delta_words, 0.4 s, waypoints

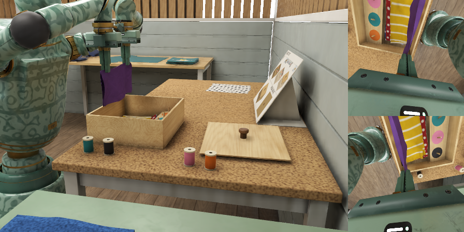R -232 156 1076, 1 100 -1, 97 -1 -24, 2. L -188 154 1248, 0 100 0, -97 0 23, 2. Base. Camera 1202, 0 29 96, 100 0 0

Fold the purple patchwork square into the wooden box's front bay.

R left 10 down 34 near 1 tipaway 0 close 1 L left 11 down 35 tipaway 0 close 1
